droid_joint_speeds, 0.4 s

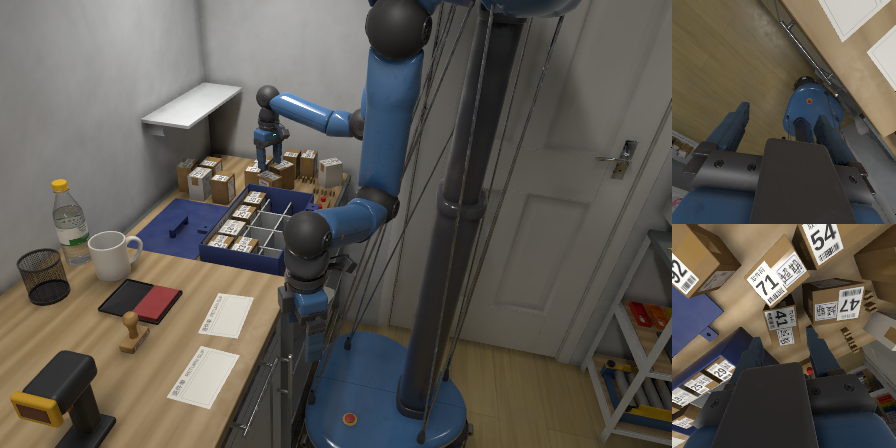R joints 7 10 92 0 -102 19, 493 -267 954, -1 0 -100, -43 -90 1, 62. L joints 75 -6 119 0 -113 -40, 160 510 1000, 0 0 -100, 56 -83 0, 94. Torso joints 833. Base. Camera 11 1117 1639, 14 -83 -53, -98 -21 6

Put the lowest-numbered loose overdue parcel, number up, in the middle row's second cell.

[0.00, -0.01, -0.14, 0.00, 0.15, 0.00, 0.34, 0.00, 0.00, 0.00, 0.00, 0.00, 0.00, 0.00, 0.000, 0.000, 0.000, 0.000]
